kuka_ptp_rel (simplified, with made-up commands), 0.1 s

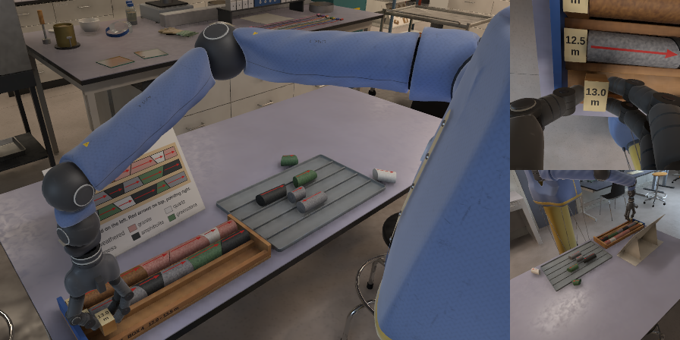R joints 90 -5 -113 79 -69 3 -75, 727 229 76, 2 -3 -100, -34 -94 2, 23, tips 0 -23 176, 15 23 178, -15 23 178. Torso joints 753. Base. Camera 101 650 857, 42 -75 -51, -87 -49 0

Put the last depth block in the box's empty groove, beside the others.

PTP_REL {A1 -0.21, A2 0.00, A3 -0.14, A4 -0.14, A5 0.15, A6 -0.13, A7 -0.11}
GRIP(8.9)
